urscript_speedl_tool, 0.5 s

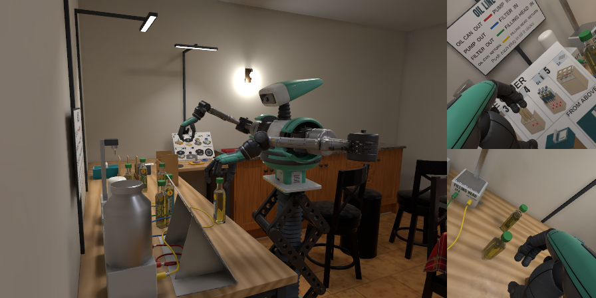R -211 197 1715, 1 100 -1, -98 0 -20, 31, tips 15 24 124, 24 70 125, 6 70 125, -10 40 66, -21 39 60. L -19 277 1050, -31 95 -2, 95 31 10, 50, tips 15 -14 125, 24 -79 125, 6 -79 125, -10 -41 66, -21 -39 60. Base. Camera 547, 0 15 99, 100 -1 0

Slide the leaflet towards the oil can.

halt
